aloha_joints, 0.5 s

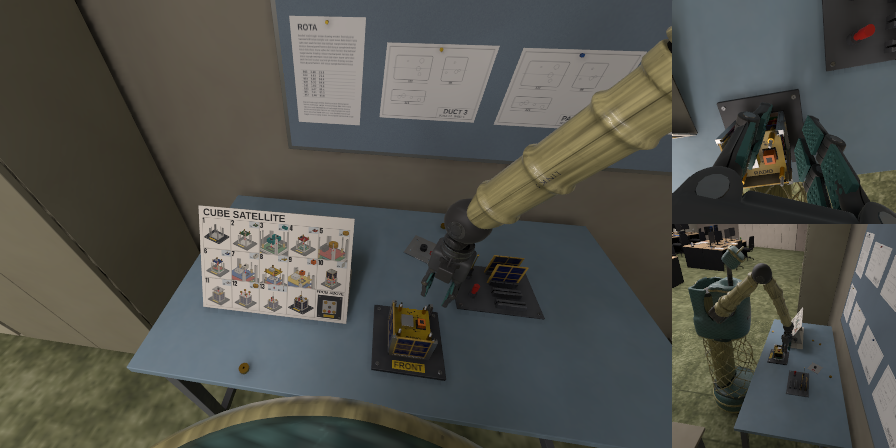R joints 138 7 21 124 132 25 73, 585 -97 152, -1 0 -100, -29 -96 0, 40. Torso joints 716. Base. Camera 129 25 749, 70 22 -68, 30 -95 0
[2.411, 0.129, 0.362, 2.166, 2.302, 0.445, 1.283, 0.36, 0.716, 0.000, 0.000, 0.000]

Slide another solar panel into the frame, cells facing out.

[2.367, 0.225, 0.231, 1.995, 2.433, 0.510, 1.444, 0.36, 0.716, 0.000, 0.000, 0.000]
